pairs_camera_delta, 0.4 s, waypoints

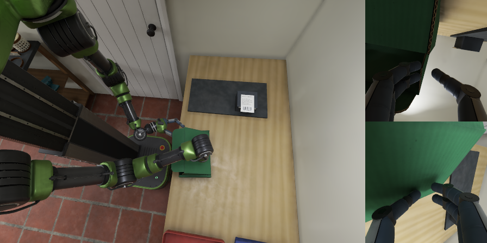R 99 118 947, 8 -21 97, -3 -98 -21, 18, tips 0 -18 145, 12 17 146, -12 17 147. L -7 43 1017, 98 17 -8, 18 -91 38, 18, tips 0 18 145, 12 -17 146, -12 -17 146. Base. Camera 1881, -9 -35 -93

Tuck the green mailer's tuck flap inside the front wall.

R: position x=-2 y=+2 z=+5 rotation rx=-0.1 ry=+0.0 rz=+0.1 grip=+5 thumb thumb_x=+0 thumb_y=-5 thumb_z=+1 index index_x=+0 index_y=+0 index_z=+0 middle middle_x=+0 middle_y=+0 middle_z=+0 | L: position x=-45 y=-42 z=-10 rotation rx=-0.6 ry=-3.6 rz=+6.4 grip=-1 thumb thumb_x=+0 thumb_y=+0 thumb_z=+0 index index_x=+0 index_y=+0 index_z=+0 middle middle_x=+0 middle_y=+0 middle_z=+0 | base forward=+0 left=+0 turn_left=+0.0
